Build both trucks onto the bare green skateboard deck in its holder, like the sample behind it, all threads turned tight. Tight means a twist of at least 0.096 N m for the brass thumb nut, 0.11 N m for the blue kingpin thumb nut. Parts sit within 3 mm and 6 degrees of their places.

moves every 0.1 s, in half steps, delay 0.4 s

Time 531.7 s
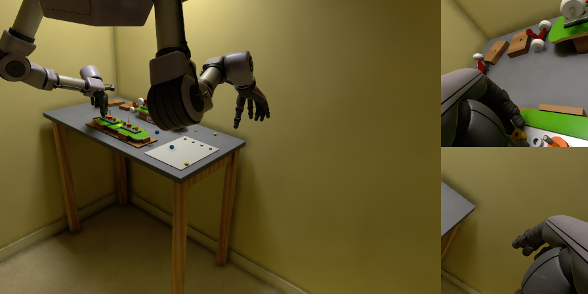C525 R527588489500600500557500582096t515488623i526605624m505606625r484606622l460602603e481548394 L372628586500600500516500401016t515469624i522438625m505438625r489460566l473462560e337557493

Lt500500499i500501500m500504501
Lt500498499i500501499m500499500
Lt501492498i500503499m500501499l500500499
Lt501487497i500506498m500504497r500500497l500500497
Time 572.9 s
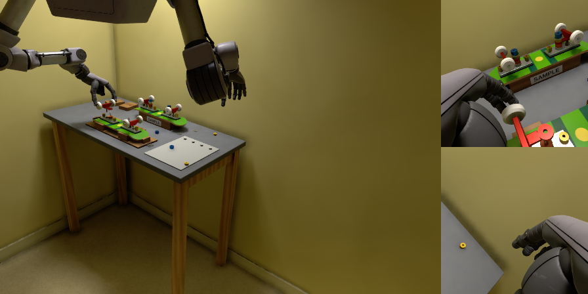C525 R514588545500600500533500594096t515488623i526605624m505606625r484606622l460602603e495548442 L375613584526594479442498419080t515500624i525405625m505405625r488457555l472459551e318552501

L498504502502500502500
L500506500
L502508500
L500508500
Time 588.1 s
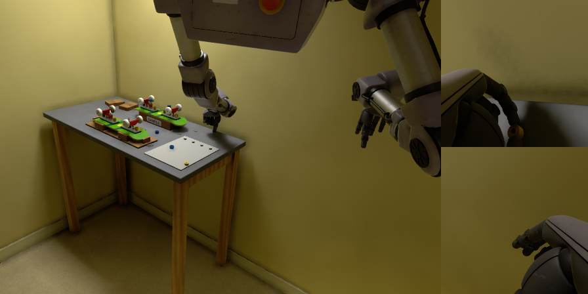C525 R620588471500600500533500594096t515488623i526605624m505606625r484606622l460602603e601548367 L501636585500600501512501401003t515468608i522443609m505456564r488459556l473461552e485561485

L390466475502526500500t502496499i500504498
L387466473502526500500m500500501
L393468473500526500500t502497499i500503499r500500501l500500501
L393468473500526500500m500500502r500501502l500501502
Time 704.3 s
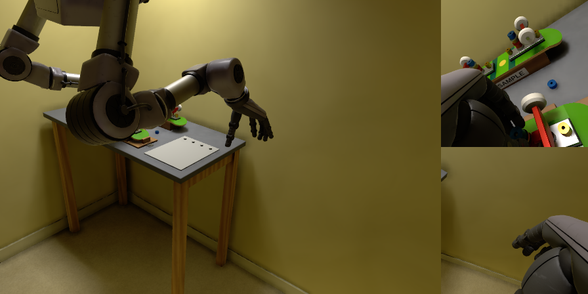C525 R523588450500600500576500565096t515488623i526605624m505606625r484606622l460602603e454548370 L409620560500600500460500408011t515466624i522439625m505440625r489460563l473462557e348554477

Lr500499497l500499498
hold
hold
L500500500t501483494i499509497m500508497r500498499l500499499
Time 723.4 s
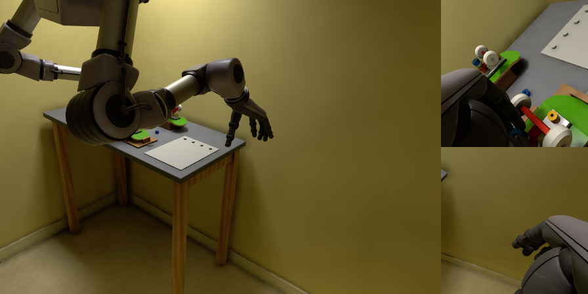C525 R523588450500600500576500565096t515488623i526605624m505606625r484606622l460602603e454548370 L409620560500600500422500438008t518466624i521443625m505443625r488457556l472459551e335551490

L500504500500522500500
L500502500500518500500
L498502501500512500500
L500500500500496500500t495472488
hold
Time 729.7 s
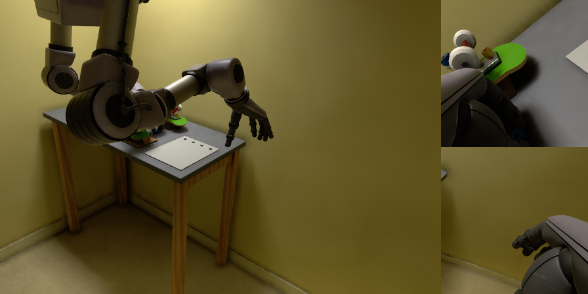C525 R523588450500600500576500565096t515488623i526605624m505606625r484606622l460602603e454548370 L437640576500600500442500418013t515468625i522441626m505440626r489460566l473463559e372567498

Lt501487496i500506498m500507497r500500497l500500497
Lr500500497
Lt501487496i499507498r500500497l500500498
Lr500500497l500500498
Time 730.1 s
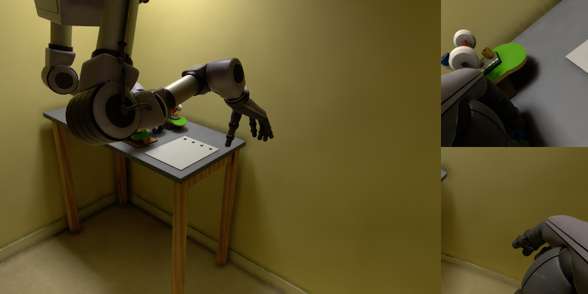C525 R523588450500600500576500565096t515488623i526605624m505606625r484606622l460602603e454548370 L437640576500600500442500418011t515467624i521442626m505441625r489460564l473463558e372567498

L500496500t502486496i499507497m500508497r500499497l500500498
L500474500r500499497l500499498
L500446500t502485495l500499498
L501418502500496500500r500499498
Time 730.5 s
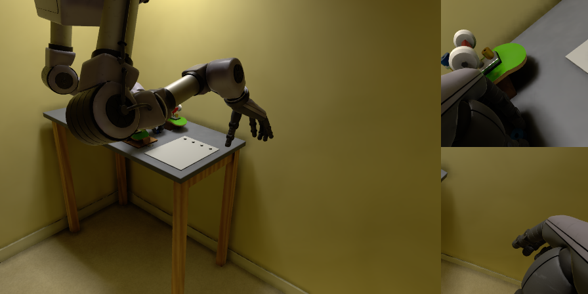C525 R523588450500600500576500565096t515488623i526605624m505606625r484606622l460602603e454548370 L437640576500600500442500418010t515467624i521442626m505441625r489460560l473463555e372567498

L502402506500490500500i499508498l500499499
L503404515500478500500t501484494i499508497m500508496r500499499l500499499
L504418524500464500500t501483494i499509497m500509496l500499499
L507442531500450500500r500499500l500499499
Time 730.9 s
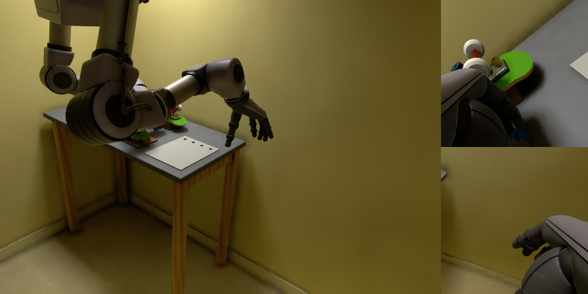C525 R523588450500600500576500565096t515488623i526605624m505606625r484606622l460602603e454548370 L437633576500600500442500418010t515467624i521442625m505441626r488459557l473462553e371567497

L510460535498442501500l500499499
L509472538498436501500
L509474538500436500500
L508478536501438502500
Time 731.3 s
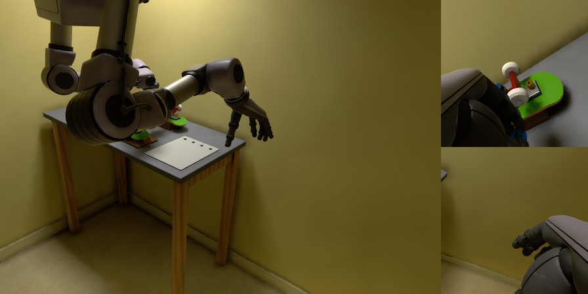C525 R523588450500600500576500565096t515488623i526605624m505606625r484606622l460602603e454548370 L437615579500600501459500409010t515466624i521442625m505441626r488458556l472461551e374567494

L508480539501438502500
L508490536501444502500
L506500530500452500500
L503504515500472500500
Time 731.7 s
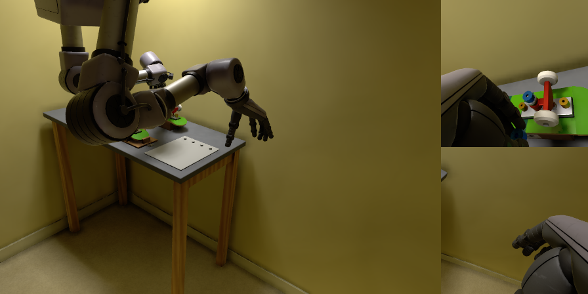C525 R523588450500600500576500565096t515488623i526605624m505606625r484606622l460602603e454548370 L439609587500600500502500400010t515466624i521442625m505441626r488457556l472460551e386568499

hold
hold
hold
hold
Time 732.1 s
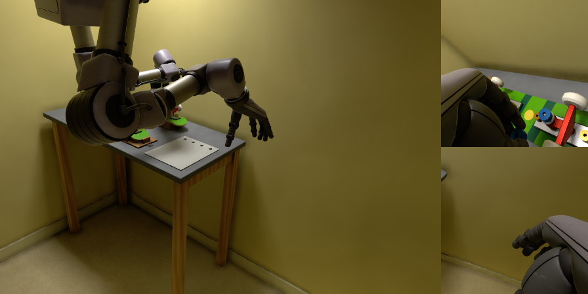C525 R523588450500600500576500565096t515488623i526605624m505606625r484606622l460602603e454548370 L440607593500600500539500408010t515466624i521442625m505441626r488457556l472460551e397568509

B501497506
Lt503483495 B502492516
B504487529
B506481542
B508476552
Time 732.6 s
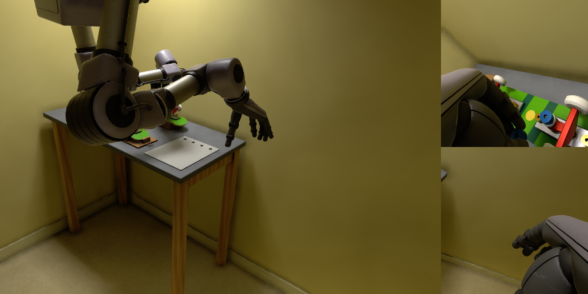C525 R523588450500600500576500565096t515488623i526605624m505606625r484606622l460602603e455548370 L440607593500600500540500408010t515466624i521442625m505441626r488457556l472460551e397568508

B509471562
B510468569
B512466575
B513465579
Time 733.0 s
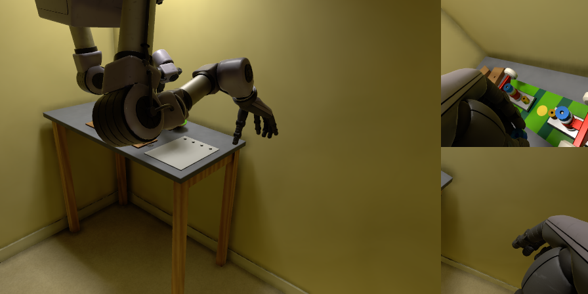C525 R530588458500600500569500573096t515488623i526605624m505606625r484606622l460602603e470548372 L432607592500600500549500413010t516466624i521442625m505441626r488457556l472460551e398568503

L501500502 B514463583
B513462584
B513462583
B512464580
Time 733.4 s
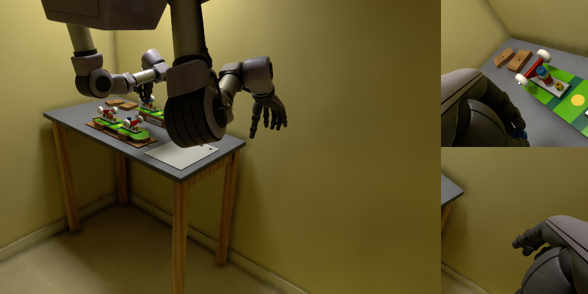C525 R540588473500600500555500584096t515488623i526605624m505606625r484606622l460602603e492548376 L420607587500600500564500423010t516466624i521442625m505441626r488457556l472460551e401568495

B511467572
B510470566
B509474557
B508478549
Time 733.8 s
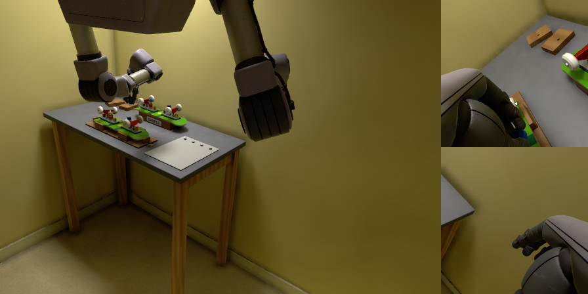C525 R549588496500600500533500594096t515488623i526605624m505606625r484606622l460602603e525548390 L405607578500600500580500440010t516466624i521442625m505441626r488457556l472460551e409568484

B506483538
B503489525
Lt501483494 B501495512
hold
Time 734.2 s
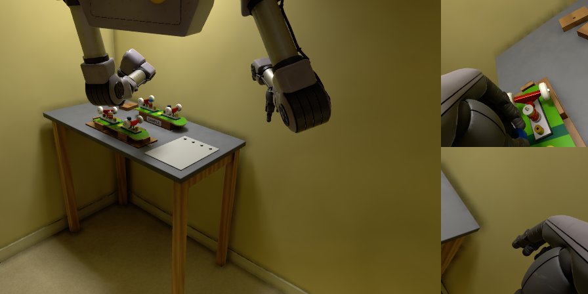C525 R551588516500600500514500599096t515488623i526605624m505606625r484606622l460602603e552548411 L394607568500600500590500457010t516466624i521442625m505441626r488457556l472460551e418568476

hold
hold
hold
L495500507500486500500
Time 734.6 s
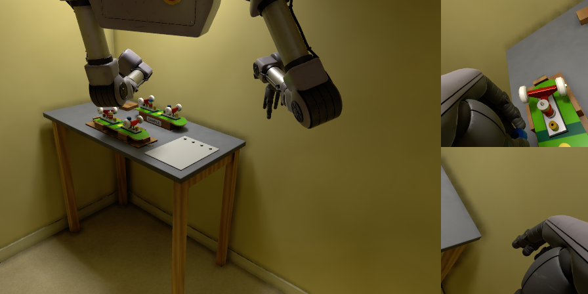C525 R551588520500600500509500600096t515488623i526605624m505606625r484606622l460602603e557548415 L392607565500600500592500462010t515466624i521442625m505441626r488457556l472460551e420568474

L490500515500468500500
L484500526500452500500
L481502529500442500500
L481502531500438500500
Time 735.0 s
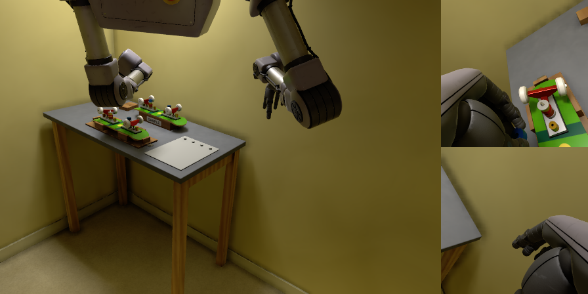C525 R551588520500600500510500600096t515488623i526605624m505606625r484606622l460602603e557548415 L392607565500600500593500462010t515466624i521442625m505441626r488457556l472460551e420568474

L481502531500438500500
L481502531500438500500
L479502531500438500500
L479508531498438500500
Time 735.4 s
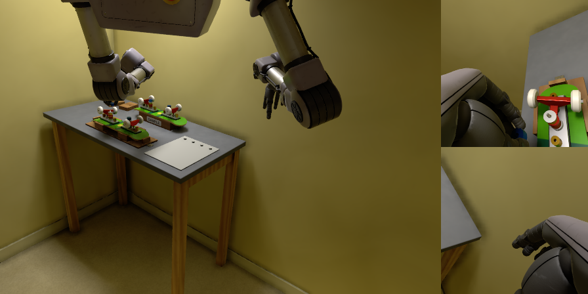C525 R551588520500600500510500600096t515488623i526605624m505606625r484606622l460602603e557548415 L388608571500600500600500502010t515466624i521442625m505441626r488457556l472460551e417565490

L481516529498442500500
L487532518500462500500
L495546505500482500500
L500536498
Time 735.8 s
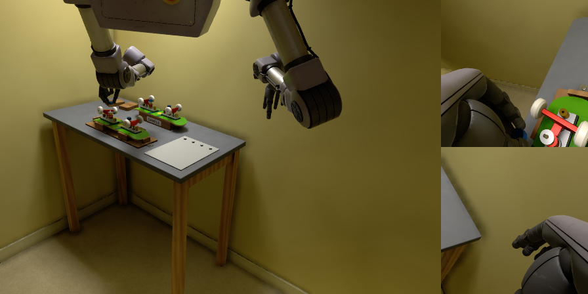C525 R551588520500600500510500600096t515488623i526605624m505606625r484606622l460602603e557548415 L384608576500600500592500539010t515466624i521442625m505441626r488457556l472460551e415561503

L502514502
hold
hold
hold
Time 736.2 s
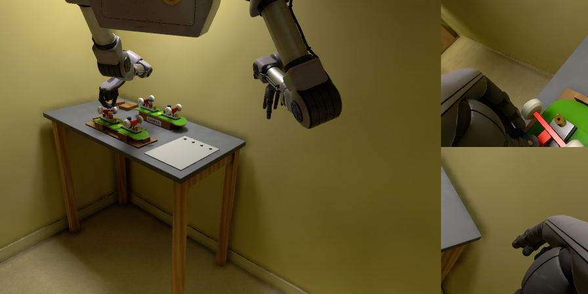C525 R551588520500600500510500600096t515488623i526605624m505606625r484606622l460602603e557548415 L382616579500600499580501560010t515466624i521442625m505441626r488457556l472460551e412555515

L500504500
L500506500
L500508500
L500508500
L500508500
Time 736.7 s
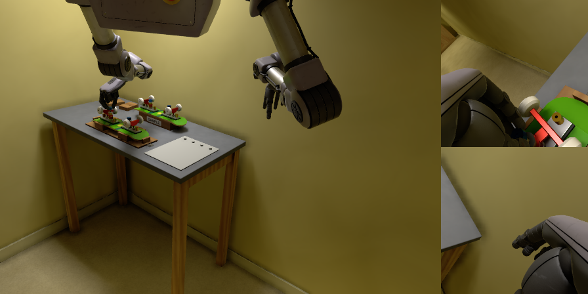C525 R551588520500600500510500600096t515488623i526605624m505606625r484606622l460602603e557548415 L382616580500600500580500560010t515466624i521442625m505441626r488457556l472460551e412554515

L500506500
L500506500
L500506500
hold
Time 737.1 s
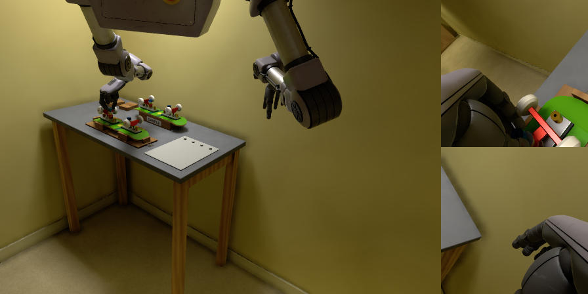C525 R551588520500600500510500600096t515488623i526605624m505606625r484606622l460602603e557548415 L382618580500600500580500560010t515466624i521442625m505441626r488457556l472460551e412554516

hold
L500502500502544500500
L502502500502588500500t501485495m500508496
L502502498500612500500
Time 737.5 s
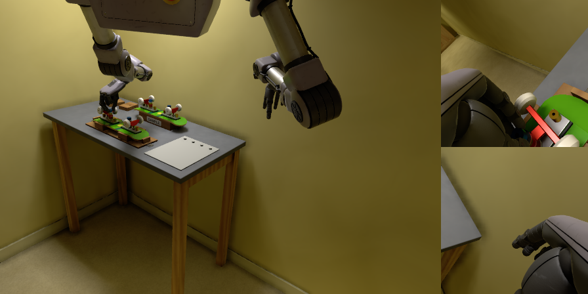C525 R551588520500600500510500600096t515488623i526605624m505606625r484606622l460602603e557548415 L382619580500600500580500560010t515466624i521442625m505441626r488457556l472460551e412554516

L502502498500612500500t501487496i499508497m500508497
L502502498500614500500m500507497
L502502498500614500500
L503502496502612500500t501487496
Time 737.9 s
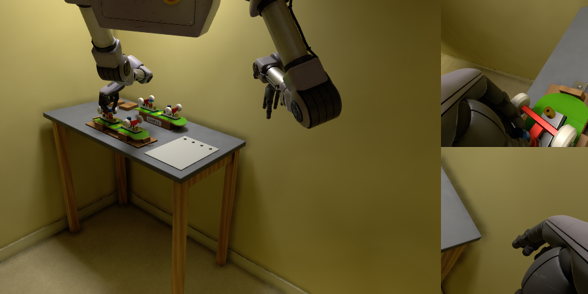C525 R551588520500600500510500600096t515488623i526605624m505606625r484606622l460602603e557548415 L382619580500600500594500535010t515466624i521441625m505441625r488457556l472460551e413559508

L503502496502614500500
L503502496502614500500
L501502496500614498500
L501500496500612498500
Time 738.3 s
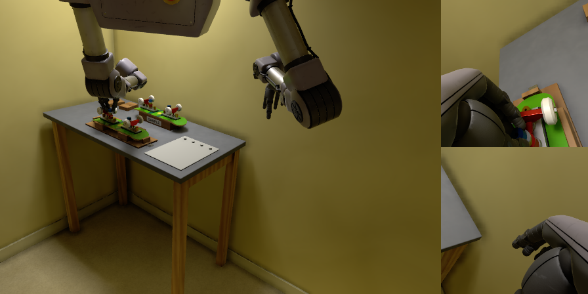C525 R551588520500600500510500600096t515488623i526605624m505606625r484606622l460602603e557548415 L382619580500600499591499459010t515466624i521442625m505441625r488457556l472460551e410566488

L501502496500614498500t501488496
L500502498500614498500
L498502498500614498500i499507498
L498502498500614498500
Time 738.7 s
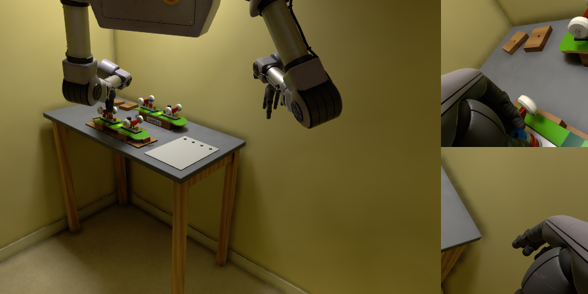C525 R551588520500600500510500600096t515488623i526605624m505606625r484606622l460602603e557548415 L383619580500600499526499404010t515466624i521441625m505441625r488457556l472460551e392567475

L498500498500608498500
L500500498500570498500
hold
L500500498498506498500
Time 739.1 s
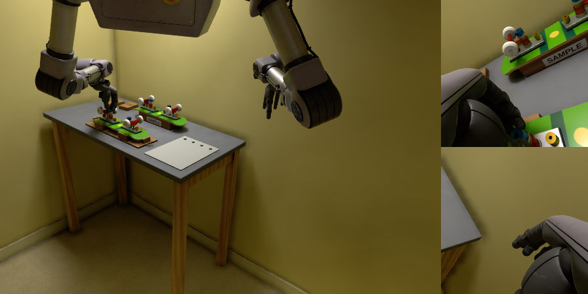C525 R551588520500600500510500600096t515488623i526605624m505606625r484606622l460602603e557548415 L383619579499600500450499413010t515467624i521442625m505441625r488457556l472460551e375561481

hold
hold
hold
hold
